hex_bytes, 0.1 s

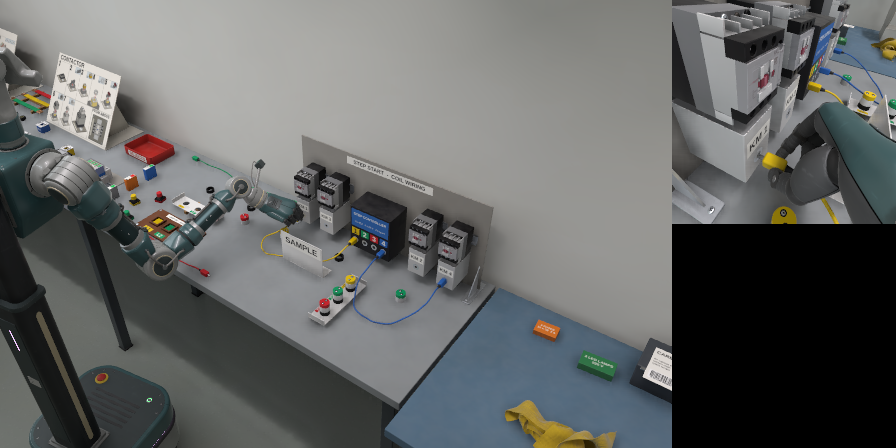R -144 1177 1581, 38 85 37, 86 -17 -49, 4, tips 16 32 123, 16 57 125, 7 45 62, -10 43 56, -22 42 51. Base. Camera 1255, -1 61 80, 100 2 0

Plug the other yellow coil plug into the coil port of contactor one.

80D7FF806800800800FFF800800800800800800800800800800800800800800800800800800
